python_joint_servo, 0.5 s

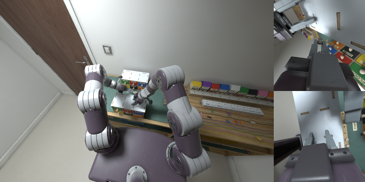R joints -30 47 3 110 -98 -26 44, 392 120 176, -1 51 -86, 100 0 -1, 40. L joints 23 45 32 78 -114 -68 -98, 483 162 197, 16 -85 -51, 48 51 -71, 16. Torso joints 832. Base. Camera 12 16 869, 58 12 -81, 20 -98 0
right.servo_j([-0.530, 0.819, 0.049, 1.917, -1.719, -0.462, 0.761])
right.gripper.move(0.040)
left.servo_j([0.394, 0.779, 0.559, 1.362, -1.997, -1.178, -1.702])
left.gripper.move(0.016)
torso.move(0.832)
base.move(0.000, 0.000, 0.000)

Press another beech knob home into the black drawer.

right.servo_j([-0.538, 0.836, 0.063, 1.906, -1.688, -0.442, 0.728])
left.servo_j([0.593, 0.658, 0.646, 1.669, -1.912, -1.223, -1.324])
left.gripper.move(0.000)
torso.move(0.831)
